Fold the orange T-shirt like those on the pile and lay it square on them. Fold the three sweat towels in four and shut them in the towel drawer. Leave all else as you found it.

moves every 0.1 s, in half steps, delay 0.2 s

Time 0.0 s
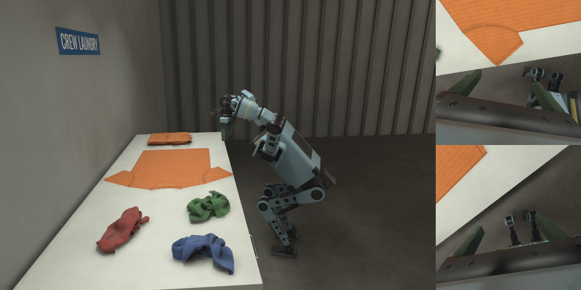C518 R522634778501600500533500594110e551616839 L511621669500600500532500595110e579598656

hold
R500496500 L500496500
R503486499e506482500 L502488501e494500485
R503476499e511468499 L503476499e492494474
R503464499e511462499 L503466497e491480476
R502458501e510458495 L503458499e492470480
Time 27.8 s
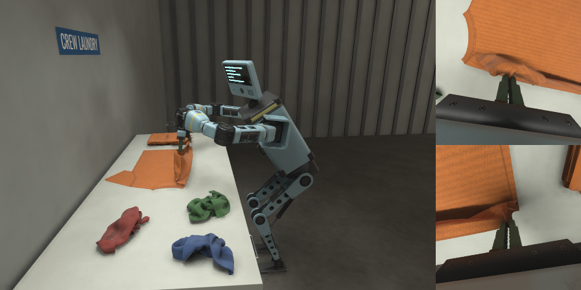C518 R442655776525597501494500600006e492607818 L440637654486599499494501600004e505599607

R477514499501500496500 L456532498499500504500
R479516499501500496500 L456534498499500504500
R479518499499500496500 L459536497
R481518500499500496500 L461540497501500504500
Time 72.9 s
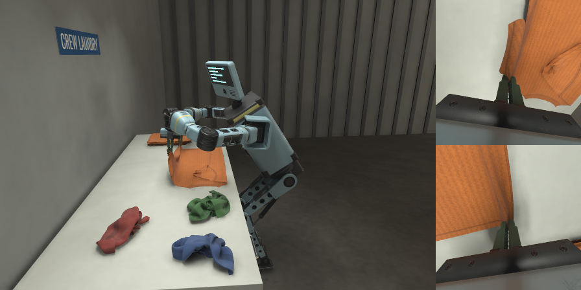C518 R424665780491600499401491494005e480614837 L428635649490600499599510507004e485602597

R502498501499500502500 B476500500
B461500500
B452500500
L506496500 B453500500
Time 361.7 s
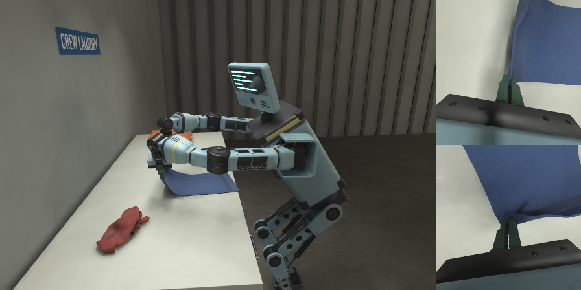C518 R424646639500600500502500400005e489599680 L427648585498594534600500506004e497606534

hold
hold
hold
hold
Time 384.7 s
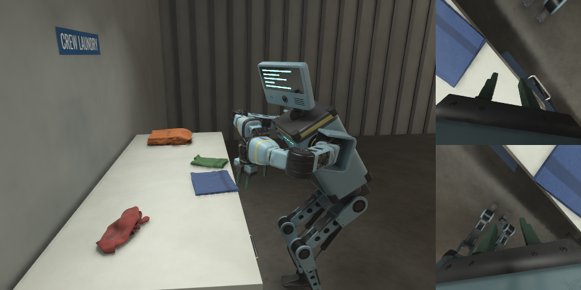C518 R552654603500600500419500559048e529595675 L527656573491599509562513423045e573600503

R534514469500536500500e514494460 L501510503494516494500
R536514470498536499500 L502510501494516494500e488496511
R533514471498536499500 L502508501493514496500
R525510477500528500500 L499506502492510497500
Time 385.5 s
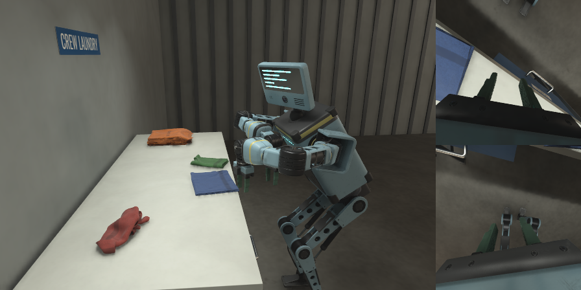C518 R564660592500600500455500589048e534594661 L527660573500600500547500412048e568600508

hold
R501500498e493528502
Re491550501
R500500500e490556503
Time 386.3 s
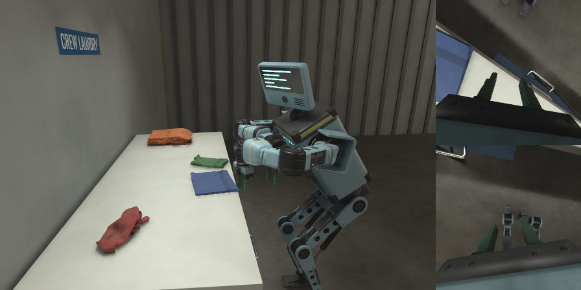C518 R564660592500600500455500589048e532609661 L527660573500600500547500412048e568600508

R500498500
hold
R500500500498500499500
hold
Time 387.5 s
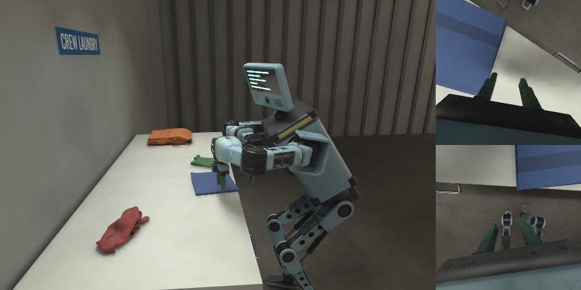C518 R532660599500600500471500596048e512609673 L493660587500600500531500405048e522600516

B534504469
B520502481
hold
hold
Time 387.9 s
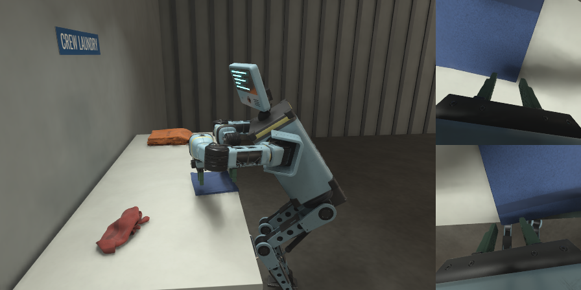C518 R513660606500600500480501598048e501609682 L473660598501600500522500402048e495600525

hold
hold
hold
hold
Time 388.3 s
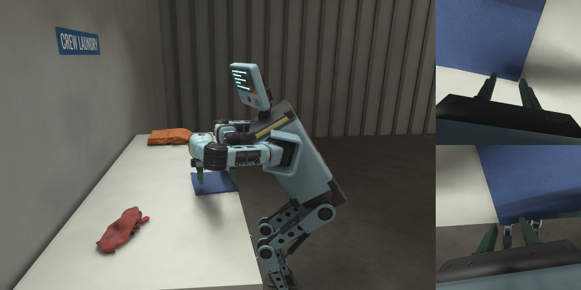C518 R515660606500600500480500598048e501609682 L474660598500600500522500402048e495600524

hold
R500508500 L500508500
R499518502 L500518500
R499526502 L500528500
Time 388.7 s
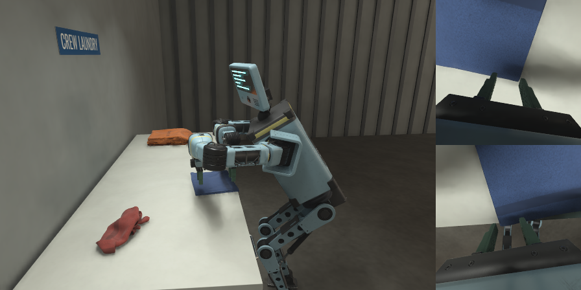C518 R514660606500600500480500598048e501610682 L474660598500600500522500402048e495601525

R499532502 L499532502
R499534502 L499534502
R497534501 L500534500
R497526501 L500526500
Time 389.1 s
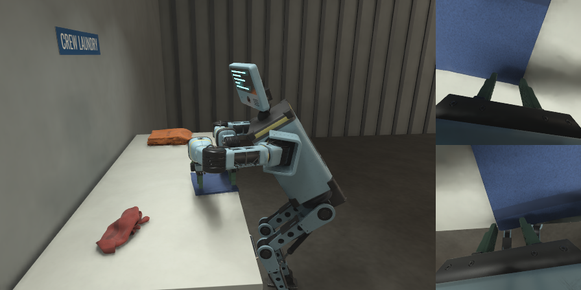C518 R514667607500600500480500598048e501613683 L474667598500600500522500402048e494604525

R499518502 L500518500
R500510500
L500502500
R500500500
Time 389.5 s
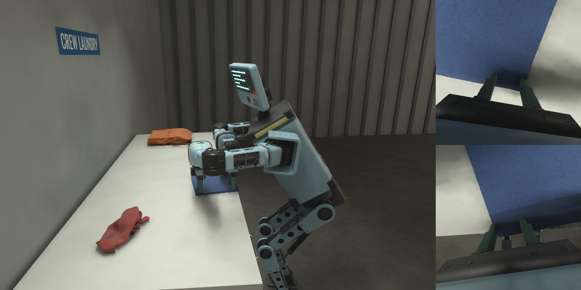C518 R514671607500600500480500598048e501616683 L473671598500600500522500402048e494606525

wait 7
R500504500 L500504500
R500506500 L500506500
R500508500 L500508500
R500508500 L500508500
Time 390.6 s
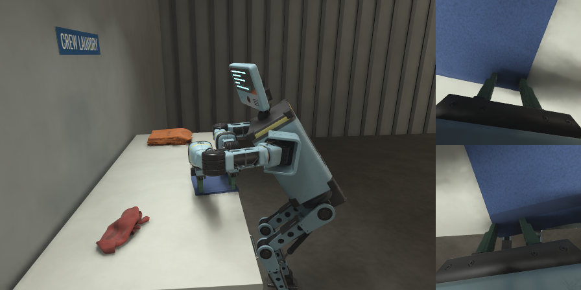C518 R514672607500600500480500598048e501616683 L474672598500600500522500402048e494607525

R500508500 L500508500
R500508500500500500495 L502508501500500500495
R499506502 L501506503
R501506504500500500495 L499506504500500500493
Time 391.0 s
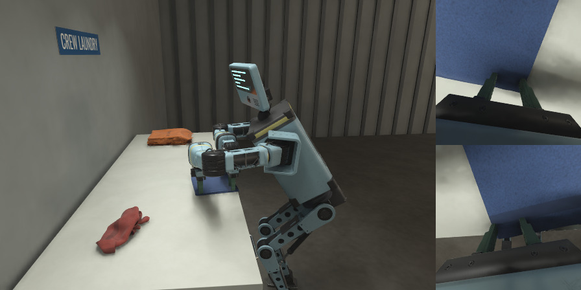C518 R514673607500600500480500598047e501617683 L474673599500600500522500402048e494607525

R500506506 L498506506
R498508506501500498495 L498506506500500500496
R497508508 L498508506
R499506508500500500495 L498508506501500498495
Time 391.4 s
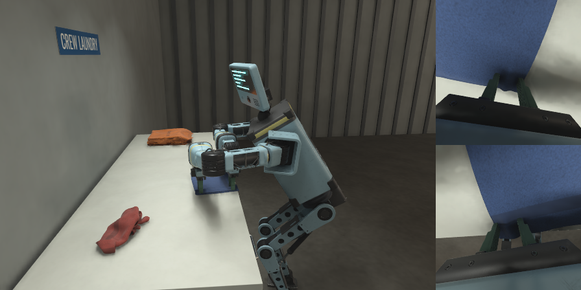C518 R514673608500600500480500598035e501617684 L473673599500600500522500402034e493607526

R499508508 L498506506
R498508506500500500496 L498506506500500500496
R498508506 L498506506
R500508506500500500495 L498508506500502500495
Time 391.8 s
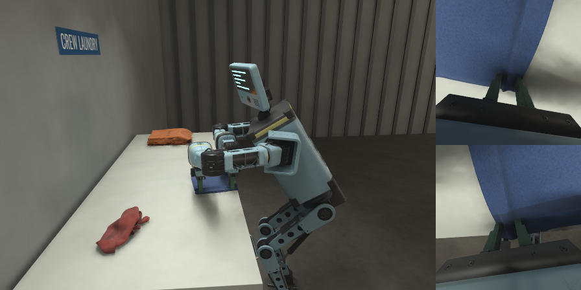C518 R513673609500600500481500598026e501617685 L473673600500600500522500402026e493607527

R499508508 L500506506
R497508508501500498495 L500506506500500500494
R497508508 L498508506
R500508506500500500494 L498506506500500500494
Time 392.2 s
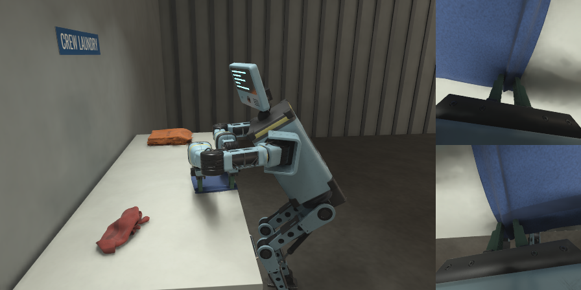C518 R513673610499600499481500598018e501617686 L473673602500600500521500402017e492607528

R500508506 L498506506
R498508506503500499493 L498508506500500500493
R498508506503500499493 L499506504500500500493
R501508504500500500495 L499506502500500500495
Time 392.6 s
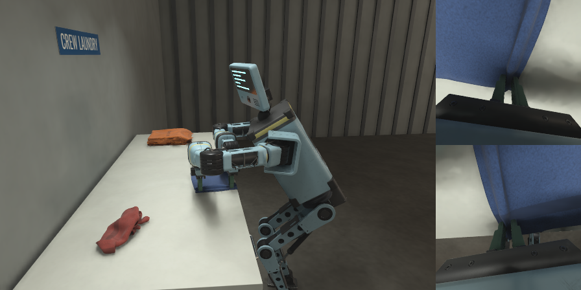C518 R513673611500600499481501598010e501617687 L473673603500600500521500402011e492607529

L497506501503500499495
L497506501501500498495
L499508502500498500500
R499508502
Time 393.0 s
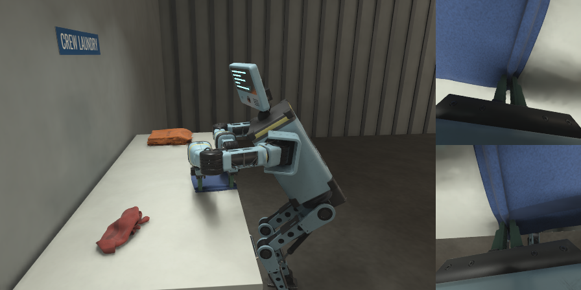C518 R513673611499600499481501598008e501617688 L473673603500600500521500402009e492607529

L498506499
hold
hold
R501498504503498499500 L497498503
R500488506 L496488505
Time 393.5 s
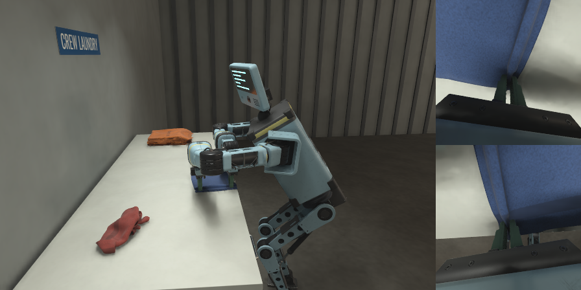C518 R513673611500600499481501598008e501617688 L473673603500600500522500402009e492607529

R498478512 L495478509498500499500
R499470516498500499500 L493470515
R497468520496500499500 L495468520496500501500
R497470522494500498500 L495470521492500499500
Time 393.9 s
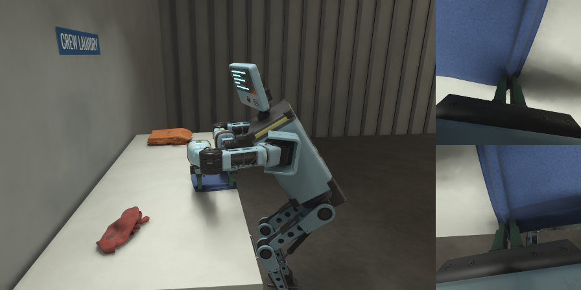C518 R512669613500600500480500598008e500615690 L472669604501600499522499402009e491605531

R496472524492500497500 L494472525492500499500
R496474524492500497500 L495472526492500499500
R495474526492500497500 L494474525492500499500
R495476526492500497500 L494476525492500499500
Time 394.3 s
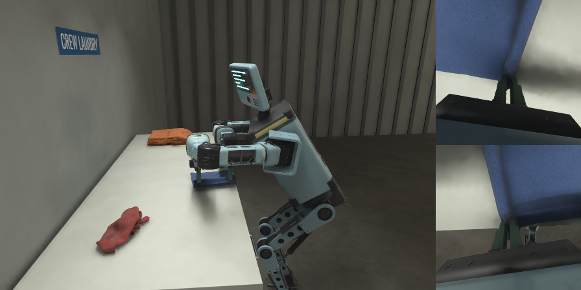C518 R512663618501600495480506598008e500613698 L471663610501600494522494403009e488602539

R497482520494500498500 L495482521492500499500
R497488514496500499500 L497488514
L498494506498500499500e499490510
hold
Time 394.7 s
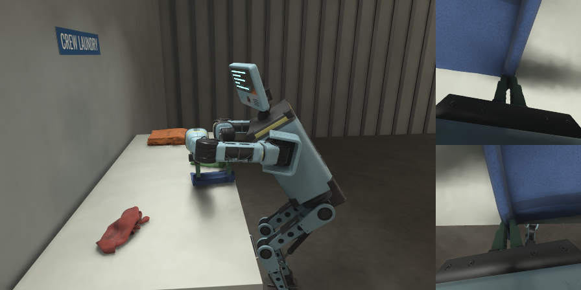C518 R511658623502599490480511597008e501613705 L470658615502599489522488403009e486599546

R500500500
hold
hold
R499494508496500499500 L497494508496500499500
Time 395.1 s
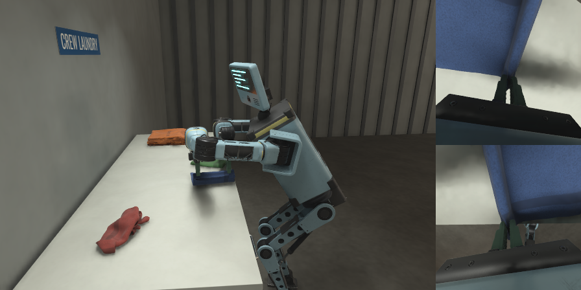C518 R510658624502599489480511597008e501612706 L470658615503599488522488403009e486598546

R499490516494500498500 L497488516494500500500
R495486526491500497500 L495486526492502499500
R493484532488500498500 L493486533488502498500
R494488536486500497500 L492488537486500497500
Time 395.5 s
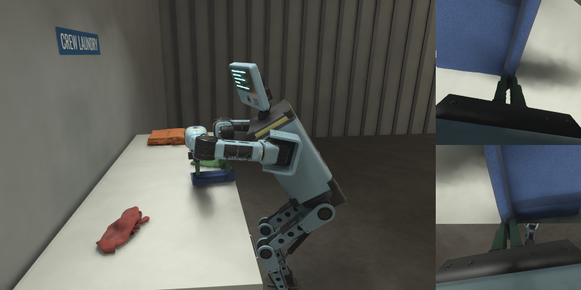C518 R510656626503599486480514597008e502613711 L470656617503599486521485403009e485597552

R494494536487500495500 L492494537486500497500
R492502535485500495500 L492502535484500497500
R493508533484500497500 L493510533484500499500
R495516532484500497500 L493516532484500499500
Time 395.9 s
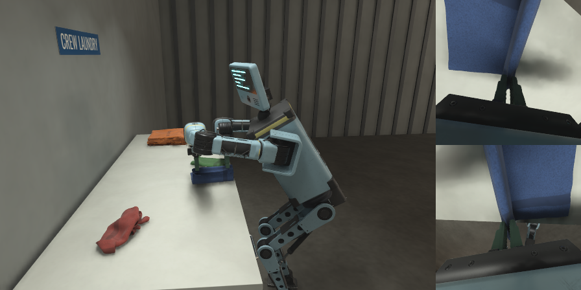C518 R508654634505597476481524595008e507617724 L468654625505597476521475405009e483596566

R494520530484500497500 L494520530484500497500e504502569
R494522530484500497500e534532554 L494524530484500497500e508498570
R494522530484500497500e538524555 L493522532484502499500e512498570
R494520530484500497500 L493520532485502499500e513506568
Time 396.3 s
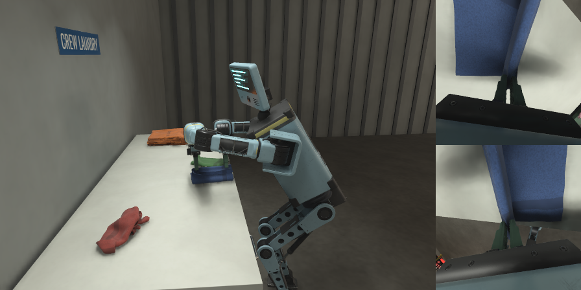C518 R507658641507593465481536591008e513624736 L467658632508593464520463409009e484597581

R493522532487500495500 L494522530488500498500
R494522530486500497500 L492524529488500498500
R495522528488500498500 L493524527488500498500
R497518522491500497500 L497520522490500499500
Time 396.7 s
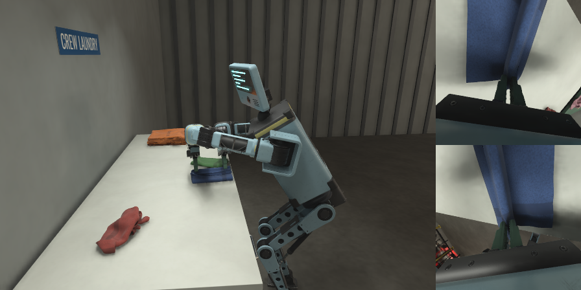C518 R505663648509589455482546587008e522630747 L465662639510588454519453414008e487601595

R497512514492500497500 L497514516492500499500
R498508506
hold
R500500500
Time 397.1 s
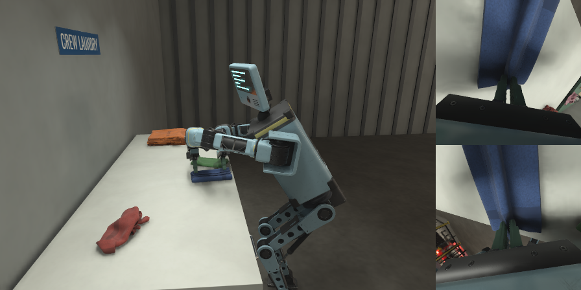C518 R505666652511585449483552583008e527632751 L464666644511585448519447417008e490605604

hold
R501500498500500500512 L500500500500502500512
R503496491 L501496492
R504492482500500500530 L503492484500500500521
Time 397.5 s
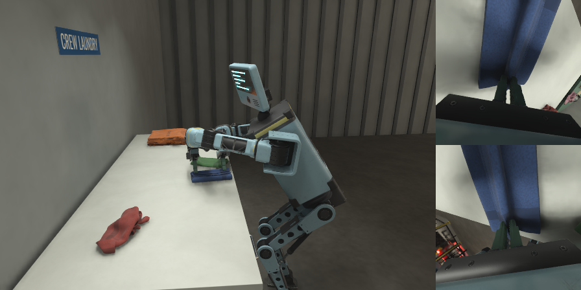C518 R505666652511585449483552584008e527632751 L464666644511585448519447417013e490605603

R503488478 L505488480e493480477
R504486476500500500529 L505486479500500500528e494472481
R506486477e489496490 L506484477e495472477
R505486479500500500512e484494484 L505486479500500500512e495476477
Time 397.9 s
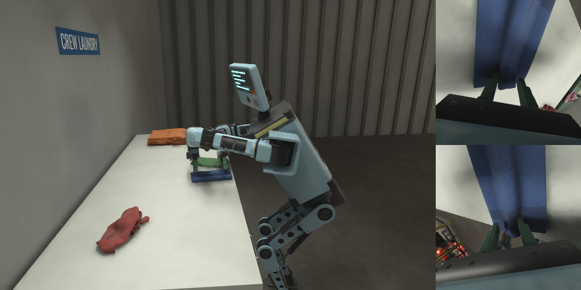C518 R505664648510585449483552584047e524632747 L465664640510585448518447417047e488601599

R503490486 L503490486e498482487
R502496494 L501498492
R501498498
R500500500 L499498502
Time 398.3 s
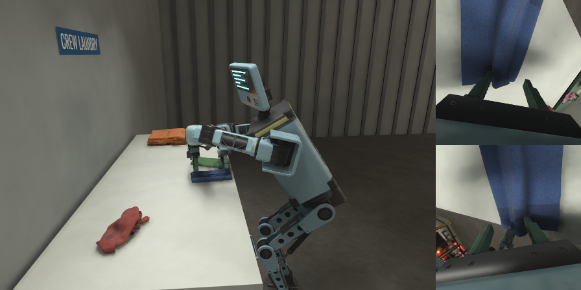C518 R506662645510585449483552584066e521631745 L466662636510585448518447417066e488597595

R497500509 L498500512
R494500523504500499500 L497502522504500499500
R493502533508500501500 L493502533508500501500
R491502539511500504500 L492500542512500502500
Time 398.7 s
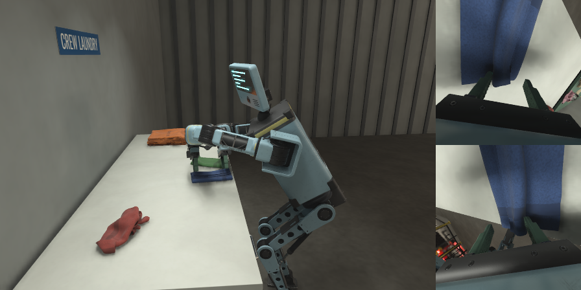C518 R506662646510586449483552584066e522630746 L465662638510585449518448417066e488598597

R492500544516500503500 L492498544516500503500
R491498545518500504500 L491498545518500504500
R490494547520500505500 L491494545520500505500
R491488545522500503500 L491488545521500505497
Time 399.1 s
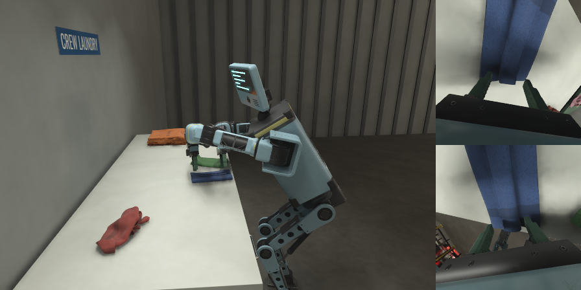C518 R504662655509590458482543589066e524627750 L463661647509590458519457412066e490599601

R491478539524500504500e493460502 L492478542521500505500e504482499
R493470533523500506494e489456494 L493468533523500506497e499472489
R495456521521500505500e483454488 L495454520523500506500
R497446508522500503495 L498446506522500503496
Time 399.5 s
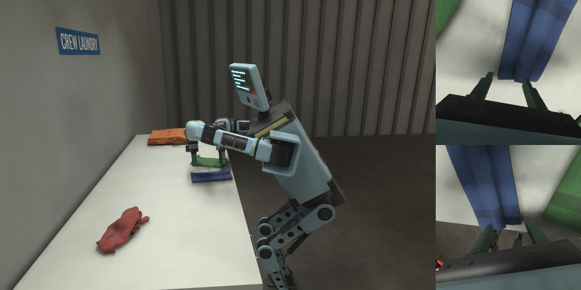C518 R502658665506596474481527594066e523619750 L462658656505596473521472406060e490596601

R500440494522500503500 L500440494520500503500
R503442486518500504500 L503442486518500504500
R504466489510500501500 L503464491512500502500
R501490496 L501488496
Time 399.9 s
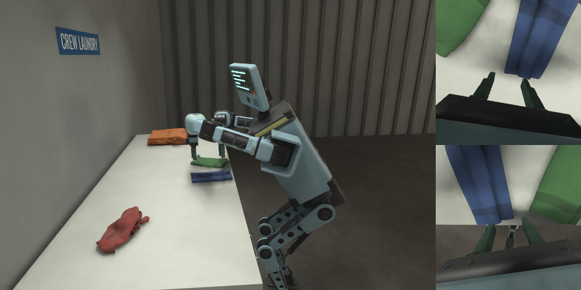C518 R502646665502599489480511597056e517608743 L461646657502599488521488403056e488589590

L499500502
hold
hold
hold
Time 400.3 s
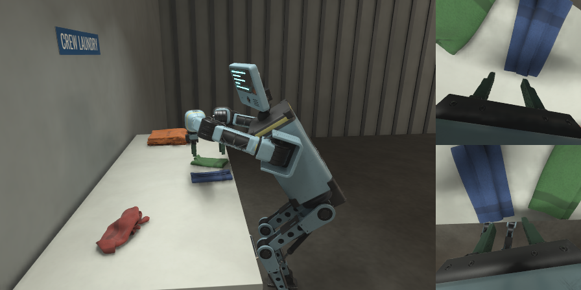C518 R502643665502600492480508598056e516607742 L462643656502600492521492403056e488588589

hold
hold
R501500498
hold
hold
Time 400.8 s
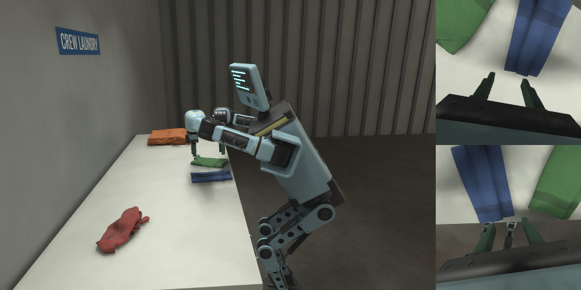C518 R502643664502600492480508598056e516607742 L462643656502600492521492403056e488588589

hold
R506508489502498501504 L506506489500500500503
R510516478504498501510 L514516477502500501510e494496462
R512526466506500502500 L520526467506500502500e490496448
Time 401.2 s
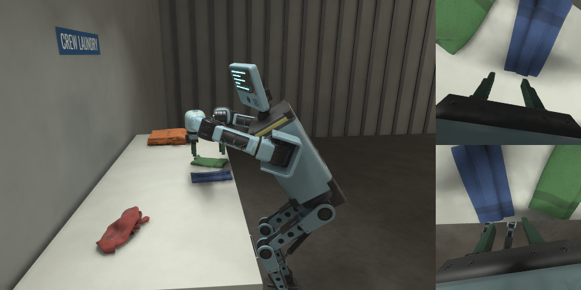C518 R503644663502600492480508598060e515607741 L462643655502600492521492403056e487588587

R514534460506500502507 L524534462508500501507
R514542460508500501500 L521542463508500501500
R510546465508500501503 L518546466508500501503
R508550469 L513552468
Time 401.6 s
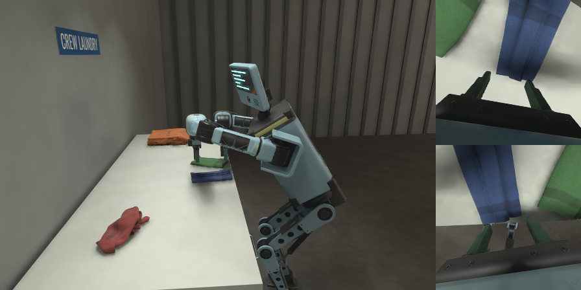C518 R506651655501600498480502598073e510609732 L467651648500600497521497402073e485589575

R507554473502500501500 L507554473502500501500e495522466
R506558483 L506556483502500501500e495520484
R502556488 L503556491
R501546496 L501546496
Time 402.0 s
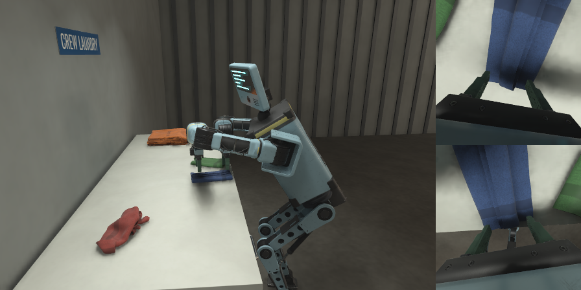C518 R507663650501600501480499598076e507615726 L469663642500600500521500402076e484594568

R500532500 L500532500
R499514502 L499514502
L500504500
R500500500
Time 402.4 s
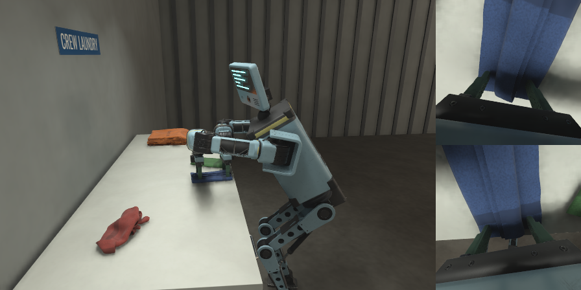C518 R507670649501600501480500598076e507619726 L469670642500600500521500402076e483598568

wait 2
R498500506 L498500506
R499500510 L498500512
R497500516 L497500516
R495500520 L497500520
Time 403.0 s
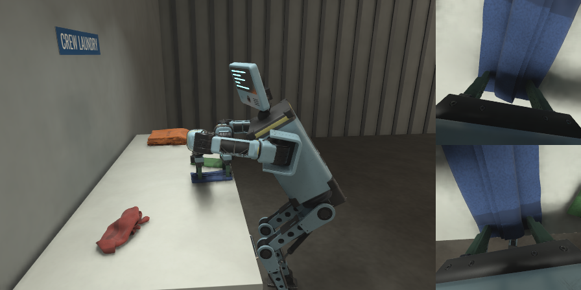C518 R507670650501600500480500598076e508619727 L469670642500600500521500402076e483599569

R495500521 L497500522
R495502521 L495500521
R495502521 L495502521
R495500520 L495502520
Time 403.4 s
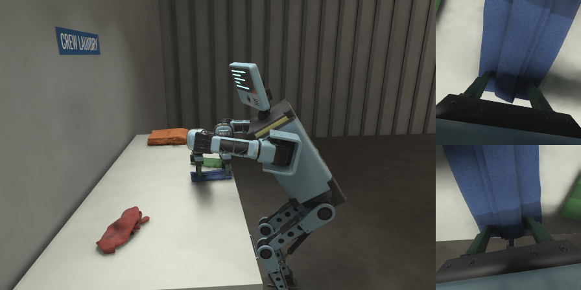C518 R506670654501600500480500598076e510619731 L468670647500600500521500402076e483599573

R497500516 L497500516
R498500512 L498500512
Le501492509
Re498490499
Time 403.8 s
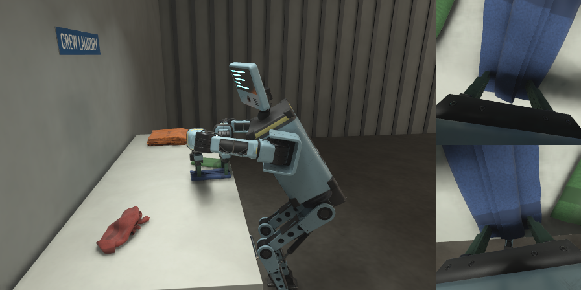C518 R505670658501600500480500598076e512619734 L467670650500600500521500402076e483600577

hold
R500500500
hold
hold
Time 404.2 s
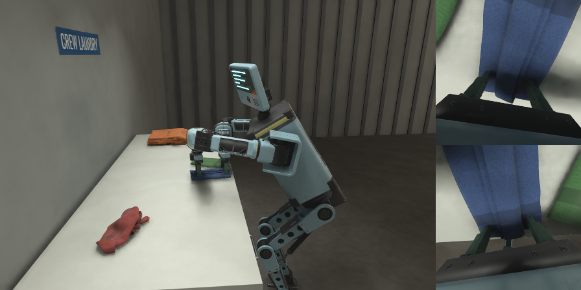C518 R505670658501600501480500598076e512618735 L467670651500600500521500402076e483599577

hold
R499502502
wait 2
R500500500
hold
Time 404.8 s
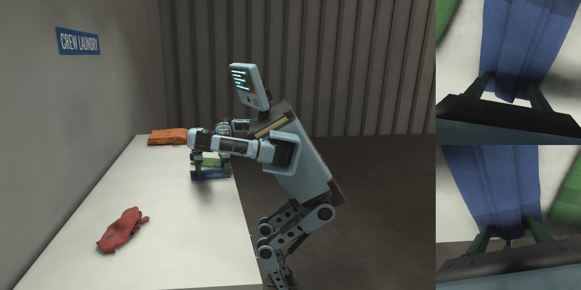C518 R505670659501600500480500598076e512618735 L467670651500600500521500402076e483599577

R500494500502500501497 L498494499
R498484499502500501496 L498486499
R496476494500500500489 L495478496500500500486
R491472489502500501500 L493472489502500501500
R490476480504500501477 L490476480504500499464
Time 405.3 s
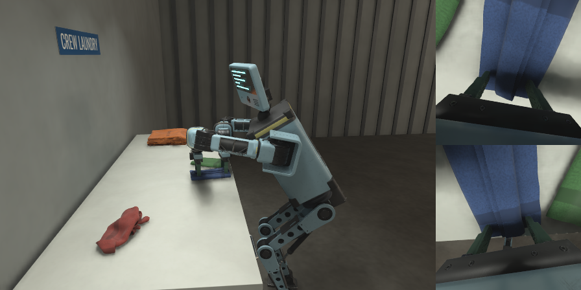C518 R505667658501600501480499598062e511616734 L467667650500600500521500402074e483598577

R488484468504500501500 L490486467504500499500
R490494461506500502465 L492492461506500502465
R494500462506500502500 L496498461506500502500
R498510470506500502482 L500510470506500500483
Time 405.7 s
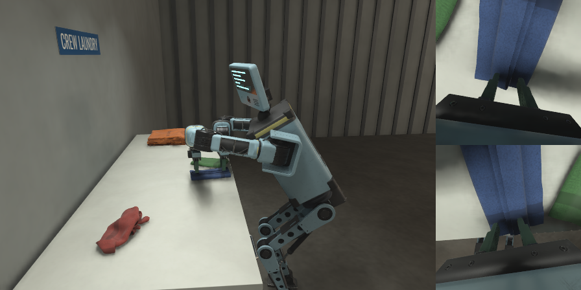C518 R502664652500600504480496598025e507613726 L465663644499600503521504402024e483596568

R499524483 L501524484504500499500
R500528494502500501500 L500528494502500501500
R501524498 L500526500e498504499
R500516500 L500516500e501500503
